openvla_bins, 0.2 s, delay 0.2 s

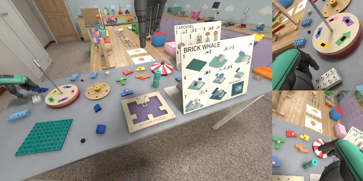R 23 -168 292, 2 71 70, 8 -70 71, 96, tips 15 -12 123, 21 106 124, 4 106 125, -13 107 122, -28 104 102. L -566 19 506, 3 71 71, -73 50 -46, 28, tips 15 -17 124, 15 -77 125, 6 -44 74, -10 -40 66, -21 -39 59. Base. Head 5 28. Camera 402, -2 -71 -70

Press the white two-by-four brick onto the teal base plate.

128 128 128 128 128 128 255 128 128 128 128 128 128 128 128 128 128 128 128 128 128 128 128 133 133 128 128 128 69 127 133 129 127 124 129 128 128 130 128 128 129 128 128 129 128 128 128 128 128
